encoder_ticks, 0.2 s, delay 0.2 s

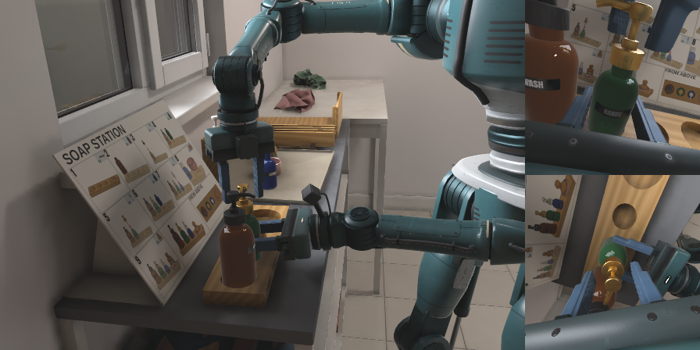R joints 92 23 -106 80 -85 76 144, 523 -101 993, 0 0 -100, -100 -3 0, 50. L joints 12 -1 -45 78 114 15 75, 521 -99 906, 86 -50 -12, -50 -86 1, 52. Torso joints 492. Base. Camera 749 650 1315, -31 -88 -35, -94 35 -5
3099,2308,843,2957,1077,2908,3690,50,2182,2042,1533,2939,3350,2214,2906,52,492,0,0,2048

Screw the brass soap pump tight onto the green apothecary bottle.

3127,2319,870,2969,1095,2947,3105,50,2183,2043,1531,2939,3354,2216,2904,43,492,0,0,2048
